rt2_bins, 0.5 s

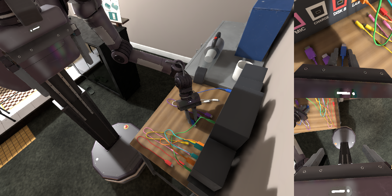R 309 -5 495, 0 0 -100, 0 -100 0, 110. L 509 305 16, 51 -38 -77, -59 -81 1, 26. Base. Camera 627 -61 676, -49 41 -77, 77 61 -16

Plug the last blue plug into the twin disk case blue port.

0 128 128 128 128 128 128 0 127 128 128 128 128 128 239 128 128 128
